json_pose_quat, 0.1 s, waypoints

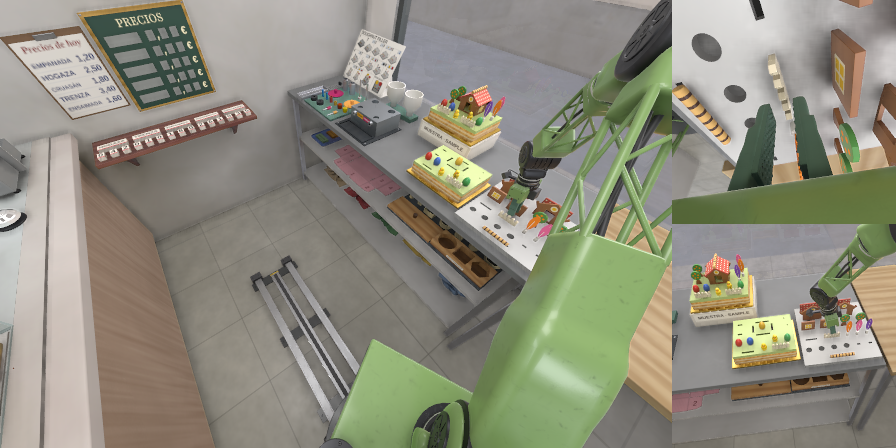R 862 -72 43, -9 -18 -98, 89 -46 1, 19. Camera 6 230 761, 54 29 -79, 47 -88 0
{"arm": {"position": [0.862, -0.072, 0.043], "rotation": [0.056, 0.850, 0.517, -0.087], "gripper": 0.019}}

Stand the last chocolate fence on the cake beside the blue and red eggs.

{"arm": {"position": [0.862, -0.072, 0.016]}}
